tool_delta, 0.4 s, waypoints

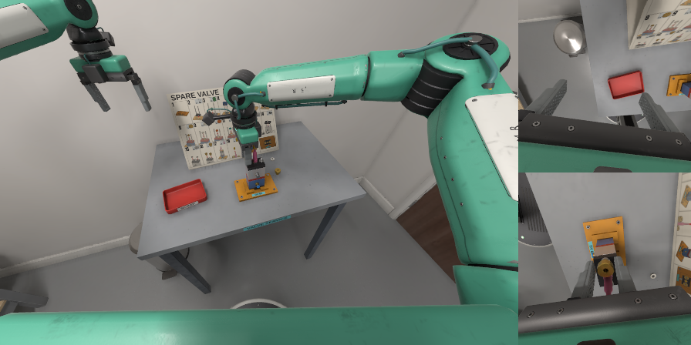R -40 365 419, 0 100 0, -31 0 95, 29. L -384 227 483, 0 100 0, 100 0 2, 110. Camera 529, 0 72 69, 100 0 0

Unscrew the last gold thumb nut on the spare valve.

R498504500500500607500 L500500500500500500500
